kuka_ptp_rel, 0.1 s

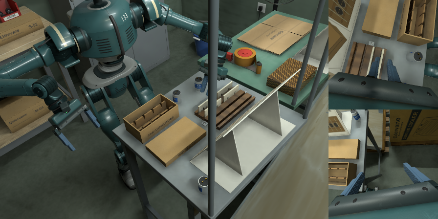R joints 76 86 -67 124 -96 69 21, 435 -334 181, 48 17 -86, 31 -95 -1, 110. L joints 50 44 -39 98 -95 92 -44, 484 189 106, 4 -48 -88, -100 -10 1, 22. Torso joints 398. Base. Camera 1169 -436 890, -63 37 -69, 59 80 -11

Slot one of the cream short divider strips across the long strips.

R: PTP_REL {A1 0.01, A2 -0.06, A3 0.00, A4 -0.01, A5 -0.04, A6 0.04, A7 0.05}
L: PTP_REL {A1 -0.50, A2 0.02, A3 -0.15, A4 -0.40, A5 -0.27, A6 -0.54, A7 -0.63}
